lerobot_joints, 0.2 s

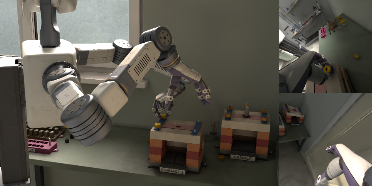R joints 108 89 -74 125 -92 88 -145, 420 -381 491, 0 0 -100, 100 0 0, 96, tips 15 -12 123, 21 106 124, 4 106 125, -13 107 122, -28 104 102. L joints 87 23 -109 55 109 -108 -167, 567 249 209, 0 0 -100, 96 -29 0, 21, tips 15 -28 124, 24 -64 125, 6 -64 125, -10 -43 56, -22 -42 51. Torso joints 820. Base. Camera -41 -1502 896, 26 92 -30, 96 -27 0
{"right_j1.pos": 108.4, "right_j2.pos": 89.3, "right_j3.pos": -74.3, "right_j4.pos": 124.7, "right_j5.pos": -91.8, "right_j6.pos": 87.8, "right_j7.pos": -144.5, "right_grip.pos": 100, "right_thumb_x.pos": 15.0, "right_thumb_y.pos": -12.0, "right_thumb_z.pos": 123.1, "right_index_x.pos": 21.1, "right_index_y.pos": 105.7, "right_index_z.pos": 124.2, "right_middle_x.pos": 4.0, "right_middle_y.pos": 106.3, "right_middle_z.pos": 125.3, "right_ring_x.pos": -12.5, "right_ring_y.pos": 106.7, "right_ring_z.pos": 121.6, "right_little_x.pos": -28.1, "right_little_y.pos": 104.4, "right_little_z.pos": 102.2, "left_j1.pos": 87.4, "left_j2.pos": 23.3, "left_j3.pos": -109.3, "left_j4.pos": 54.8, "left_j5.pos": 108.5, "left_j6.pos": -108.3, "left_j7.pos": -166.7, "left_grip.pos": 22, "left_thumb_x.pos": 15.5, "left_thumb_y.pos": -28.1, "left_thumb_z.pos": 124.2, "left_index_x.pos": 24.2, "left_index_y.pos": -63.6, "left_index_z.pos": 125.2, "left_middle_x.pos": 6.5, "left_middle_y.pos": -64.0, "left_middle_z.pos": 125.4, "left_ring_x.pos": -10.2, "left_ring_y.pos": -43.4, "left_ring_z.pos": 56.1, "left_little_x.pos": -21.8, "left_little_y.pos": -41.6, "left_little_z.pos": 50.6, "t1.pos": 820.2, "forward.pos": 0.0, "left.pos": 0.0, "turn_left.pos": 0.0}

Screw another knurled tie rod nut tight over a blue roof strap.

{"right_j1.pos": 108.4, "right_j2.pos": 89.3, "right_j3.pos": -74.3, "right_j4.pos": 124.7, "right_j5.pos": -91.8, "right_j6.pos": 87.8, "right_j7.pos": -144.5, "right_grip.pos": 100, "right_thumb_x.pos": 14.9, "right_thumb_y.pos": -12.0, "right_thumb_z.pos": 123.1, "right_index_x.pos": 21.1, "right_index_y.pos": 105.6, "right_index_z.pos": 124.3, "right_middle_x.pos": 3.9, "right_middle_y.pos": 106.3, "right_middle_z.pos": 125.3, "right_ring_x.pos": -12.6, "right_ring_y.pos": 106.7, "right_ring_z.pos": 121.6, "right_little_x.pos": -28.2, "right_little_y.pos": 104.3, "right_little_z.pos": 102.2, "left_j1.pos": 86.1, "left_j2.pos": 24.1, "left_j3.pos": -106.9, "left_j4.pos": 52.0, "left_j5.pos": 112.3, "left_j6.pos": -108.0, "left_j7.pos": -158.4, "left_grip.pos": 25, "left_thumb_x.pos": 16.5, "left_thumb_y.pos": -25.1, "left_thumb_z.pos": 124.2, "left_index_x.pos": 24.2, "left_index_y.pos": -66.6, "left_index_z.pos": 125.2, "left_middle_x.pos": 6.5, "left_middle_y.pos": -66.0, "left_middle_z.pos": 125.4, "left_ring_x.pos": -10.3, "left_ring_y.pos": -43.6, "left_ring_z.pos": 56.1, "left_little_x.pos": -21.2, "left_little_y.pos": -41.3, "left_little_z.pos": 50.8, "t1.pos": 820.2, "forward.pos": 0.0, "left.pos": 0.0, "turn_left.pos": 0.0}
